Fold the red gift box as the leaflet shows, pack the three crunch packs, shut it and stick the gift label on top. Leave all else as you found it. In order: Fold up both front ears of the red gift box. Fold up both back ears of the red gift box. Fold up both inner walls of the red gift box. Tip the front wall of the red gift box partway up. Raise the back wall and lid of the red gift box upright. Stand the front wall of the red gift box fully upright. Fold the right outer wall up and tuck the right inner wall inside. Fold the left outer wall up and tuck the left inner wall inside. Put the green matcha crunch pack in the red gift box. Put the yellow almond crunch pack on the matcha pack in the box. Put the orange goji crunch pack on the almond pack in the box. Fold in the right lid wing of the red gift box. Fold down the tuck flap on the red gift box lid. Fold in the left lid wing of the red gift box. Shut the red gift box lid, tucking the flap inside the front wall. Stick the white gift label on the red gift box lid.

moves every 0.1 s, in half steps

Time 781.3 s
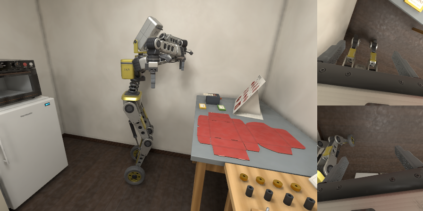C519 R491545465500600500501500400110e529501525 L549535603500600500501500400110e509466661

hold
B500500498
B500500492
B500500483
B500500475
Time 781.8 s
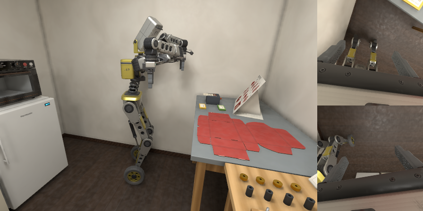C519 R486545463500600500498500400110e528501523 L549535600500600500498500400110e511466660

R498500499 B500500467
B500500459
R498500499 L499500497 B500500452
B500500446
B500500440
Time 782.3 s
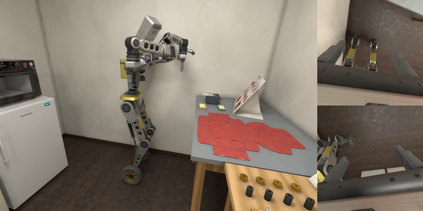C519 R465545459500600500483500401110e514501511 L547535584500600500483500401110e519466649

B500500434
R497500501 B500500429
B500500424
B500500421
B500500419
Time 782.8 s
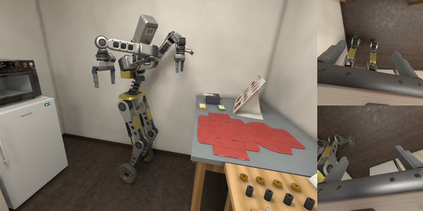C519 R425545460500600500457500410110e487501496 L539535558500600500457500410110e529466628

B500500418
B500500417
B500500416
B500500417
B500500419
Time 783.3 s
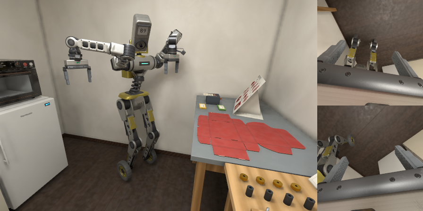C519 R379545476500600500429500429110e452501490 L519535530500600500429500429110e533466602

B500500422
L500500500 B500500425
B500500429
B500500434
B500500440
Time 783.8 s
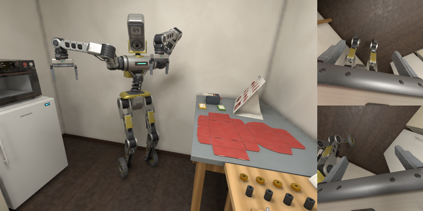C519 R348545499500600500413500451110e421501493 L497535514500600500413500451110e530466579

B500500446
R501500498 B500500453
B500500460
L502500501 B500500468
B500500476
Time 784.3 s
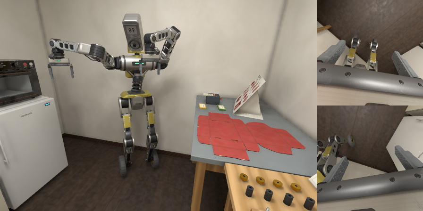C519 R333545515500600500406500465110e404501499 L483535508500600500407500465110e525466565

R503500499 B500500484
L503500499 B500500492
R501500498 B503500498
B509500500
B518500500
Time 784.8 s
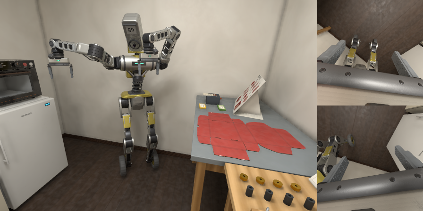C519 R332545515500600500406500467110e401501499 L482535505500600500406500467110e525466562

B527500500
B535500500
B543500500
B550500500
B555500500
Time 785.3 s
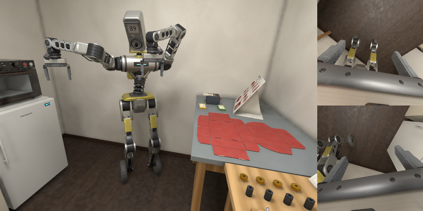C519 R340545494500600500406500467110e408501480 L490535484500600500406500466110e531466543

B560500500
B564500500
B568500500
R501500498 B570500501
B571500501
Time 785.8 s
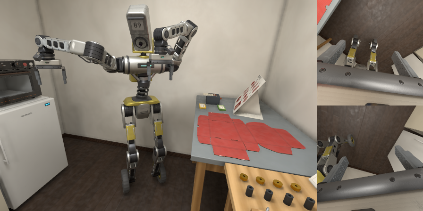C519 R352545460500600500406500466110e420501447 L502535450500600500406500466110e543466510

B571500500
B570500500
B568500500
B564500500
B560500500
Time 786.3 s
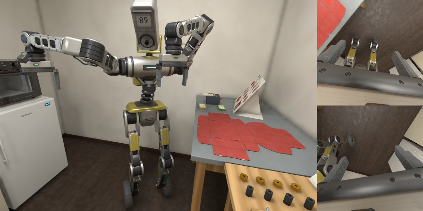C519 R364545426500600500406500466110e432501412 L514535415500600500406500466110e555466475

B555500501
B549500501
B542500500
B535500500
B527500500
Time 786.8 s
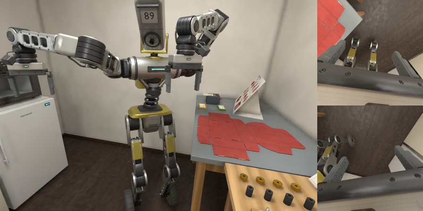C519 R372545403500600500406500466110e441501388 L522535393500600500406500466110e564466451

B518500500
B510500500
B503500502
B500500509
B499500519
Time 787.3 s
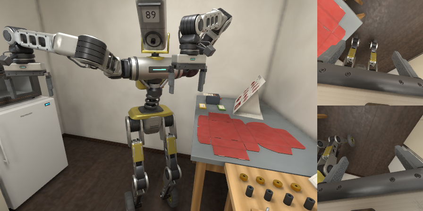C519 R375545398500600500406500465110e444501383 L525535391500600500406500465110e566466447

B500500529
B500500539
R501500498 L502500501 B501500548
B501500556
R503500499 B500500563
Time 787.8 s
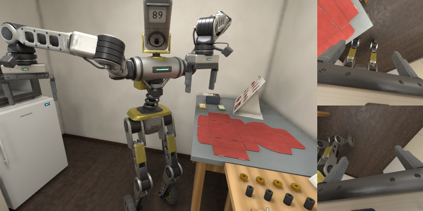C519 R392545380500600500414500449110e460501377 L541535398500600500414500449110e571466460

R503500499 B500500569
B500500574
L502500501 B500500578
R501500498 B500500580
B500500581
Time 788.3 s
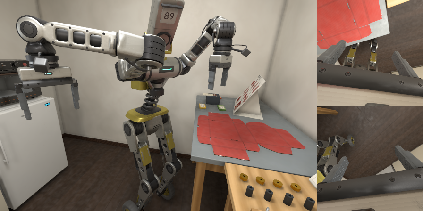C519 R422545358500600500430500429110e492501373 L561535414500600500430500429110e575466484

B500500581
B500500580
B500500577
B500500573
B500500567
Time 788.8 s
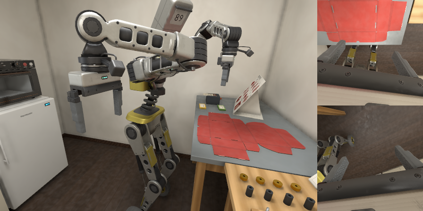C519 R466545343500600500455500410110e524501379 L580535440500600500456500410110e572466509

B500500561
R497500501 B500500553
B500500545
L499500497 B500500536
R498500499 B500500527
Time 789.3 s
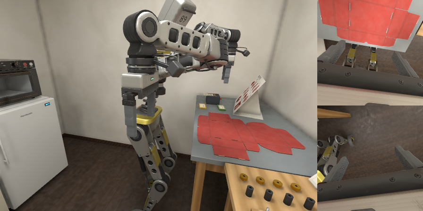C519 R490545341500600500472500404110e544501387 L586535457500600500472500404110e566466524

B500500517
R498500499 L498500499
hold
R498500499
hold
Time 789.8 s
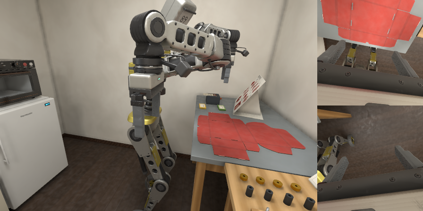C519 R493545341500600500473500404110e546501388 L587535458500600500474500404110e565466526

hold
L494532534499500502490
L490562567497500501480
L488576585e508502572
L489574583497498501490e511510571
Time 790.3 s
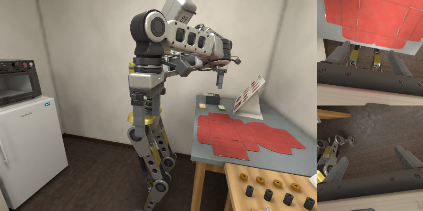C519 R493545341500600500474500404110e546501388 L585546470500600499474499404090e567466536

L488574582496498502500e521528578
L488576582496498502490e530548586
L488574582497500501500e534566591
L489574581497500501490e529578595
L489574581e521588597
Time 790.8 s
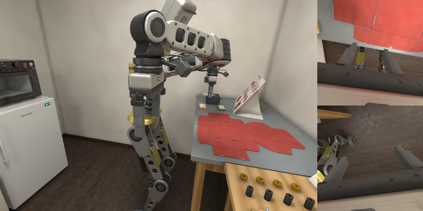C519 R493545341500600500474500404110e546501388 L581568494499600495475495403060e574480559

L489570576497498501500e508588591
L493542548e500556559
L498514518
hold
hold
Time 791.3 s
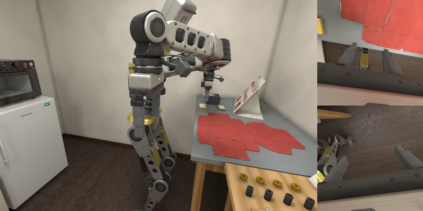C519 R493545341500600500473500404110e546501388 L580576502499600494475494403060e575493572

L500500500
hold
hold
R497500498499504502500
R491500496498508503500
R484500495495514504500e499520490
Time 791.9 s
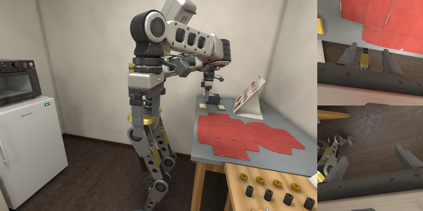C519 R492545341499600499471499404110e546502388 L580576502499600494475494403060e575493572

R479500491492520505500e500532486
R472498489490526508500e497538482
R465496487486530510500e496542481
R460492484484534511500e494546480
R457486482480538513500e489552476
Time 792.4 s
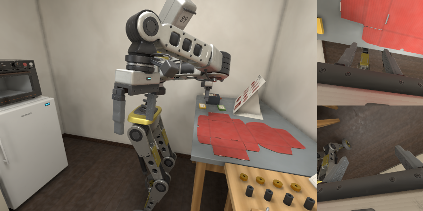C519 R484544338490599490449486415110e545512383 L580576502499600494475494403060e575493572

R453480481476540515500e484562473
R449472479470540517500e483562475
R450462478465540518500e476564475
R453452477461540520500e466574471
R456442476457538520500e461574472
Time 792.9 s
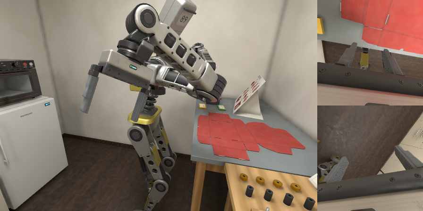C519 R471535332467589470427456448110e539529376 L580576502499600494475494403060e575493572

R465434477452534519500e453572472
R476422478448528521500e447568475
R491416477445522522500e440568478
R507412478444516524500e436560481
R525412480444508524500e429558481
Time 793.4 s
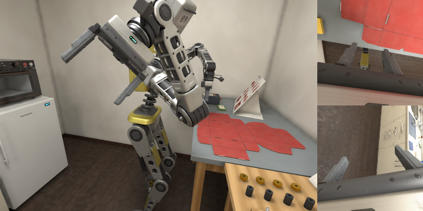C519 R466514326442559444431428496110e525547370 L580576502499600494475494403060e575493572

R547416483445498522500e422552481
R567424484448490521500e420542484
R584436487453482522500e420534487
R599452490459476523500e419526489
R611472493466470523500e419516489
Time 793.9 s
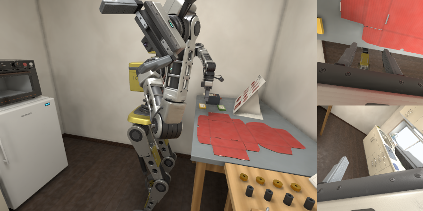C519 R486495322442514420446420525110e504558365 L580576502499600494475494403060e575493572

R616494496474466522500e423508491
R619516500480464520500e426500493
R615538505487464520500e431494493
R609558508496464521500e436490492
R598574513501466520500e442484494
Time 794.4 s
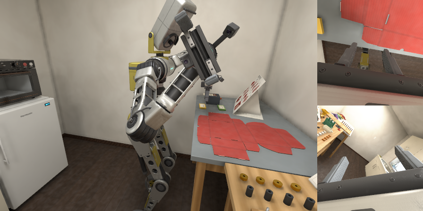C519 R517501323470491405455414522110e484557363 L580576502499600494475494403060e575493572

R585586516507470519500e449480494
R569592518511472519500e456478495
R555594519514476519500e461478494
R539594520515480517500e467476496
R526592522515484517500e472478496
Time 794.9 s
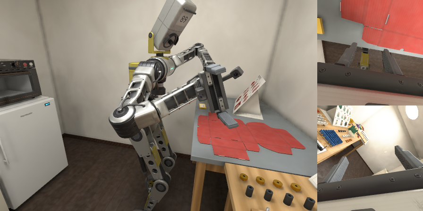C519 R534526328494497400467406504110e473551362 L580576502499600494475494403060e575493572

R516584520515488517500e477478495
R508574517515490514500e483482496
R502564516512492510500e485484497
R497552515511496509500e492486497
R497540512509498508500e497490498
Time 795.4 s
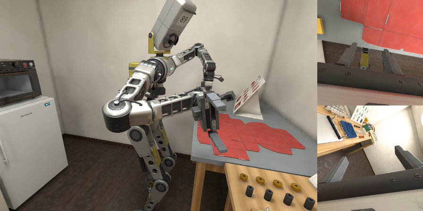C519 R536545333502509400479403491110e468547361 L580576502499600494475494403060e575493572

R497526508506498506500e496494500
R498514503e496496500
hold
hold
hold
hold
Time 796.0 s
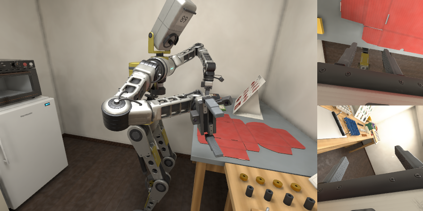C519 R536549334503511401482402488110e468546361 L580576502499600494475494403060e575493572

R502500501
R504502500503498499500
R508504503506498499500
R510508506507496497500e506500499
R515508507507496497500e509496497
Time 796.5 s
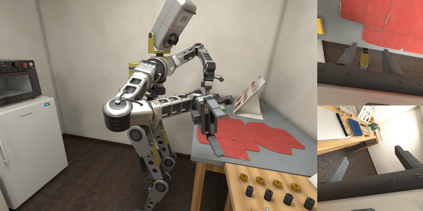C519 R537550335505515401481403484110e468546361 L580576502499600494475494403060e575493572

R518510509509494497500e514496497
R521512511512494496500e512500496
R524514515514492497500e514500497
R527514517515492495500e517500496
R529514521515490495500e519498496
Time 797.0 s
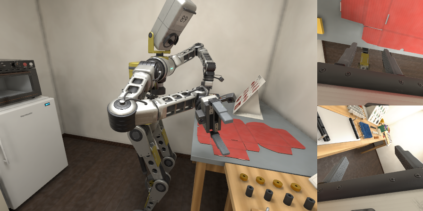C519 R544553339512526404479407472110e472546360 L580576502499600494475494403060e575492572

R531514522517490496500e520496494
R533514526519490496500e522494492
R534514529519488496500e525490495
R534514532519488496500e523490494
R534514536522488495500e525492495
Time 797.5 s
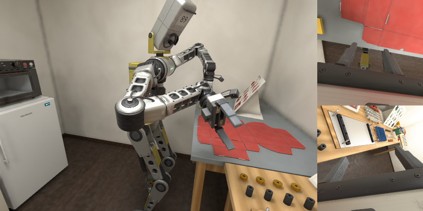C519 R553557347523542412479414454110e478544358 L580576502499600494475494403060e575493572

R536516540524488496500e526488493
R537516543525486497500e525488495
R536516547525486497500e528488497
R538520555528486497500e531490496
R539520561532486499500e535488497
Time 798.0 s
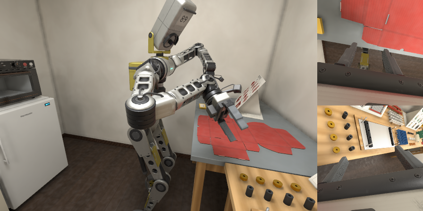C519 R563562360534561428484429432110e486542357 L580576502499600494475494403060e575493572

R541520566533486500500e538486496
R539520573533484500500e539484499
R535516579535484501500e539480499
R531512582536486504500e542474498
R525508583534488506500e542474501
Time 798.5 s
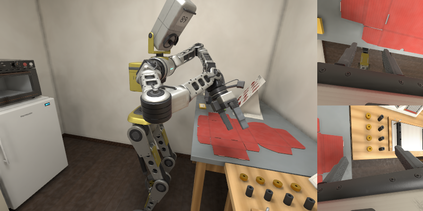C519 R572566380540580455495453412110e497537356 L580576502499600494475494403060e575493572

R519502581531488508500e539468499
R511498579530490509500e536460499
R506496573527492510500e536460504
R499492568526494512500e529456502
R492490564523498512500e528452504
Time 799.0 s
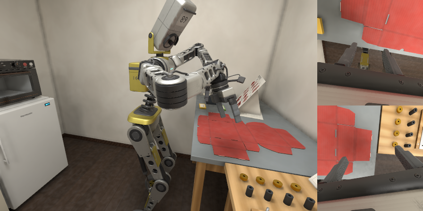C519 R573565400534592480505477403110e507527357 L580576502499600494475494403060e575493572

R488486556522502514500e527452506
R485484550519502515500e522450507 Le502494497
R482486543516504515500e516448508
R480484539515508514500e512450508
R478480534515510514500e506450509
